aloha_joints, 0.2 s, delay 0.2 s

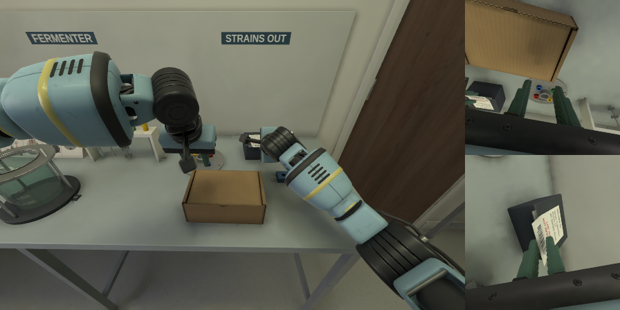R joints 90 11 -46 73 13 -65 130, 777 -111 915, 83 4 -55, 55 3 83, 13. L joints 139 26 -98 97 85 -80 70, 583 93 990, 38 -1 -92, 3 100 0, 36. Torso joints 359. Base. Head 0 36. Camera 217 0 1276, 81 0 -59, 0 -100 0
[2.425, 0.459, -1.718, 1.697, 1.490, -1.394, 1.218, 0.32, 1.571, 0.198, -0.807, 1.267, 0.220, -1.142, 2.269, 0.12, 0.359, 0.000, 0.000, 0.000, 0.003, 0.629]

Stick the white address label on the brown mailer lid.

[2.424, 0.460, -1.718, 1.697, 1.490, -1.393, 1.218, 0.32, 1.577, 0.198, -0.804, 1.266, 0.223, -1.147, 2.264, 0.12, 0.359, 0.000, 0.000, 0.000, 0.003, 0.629]
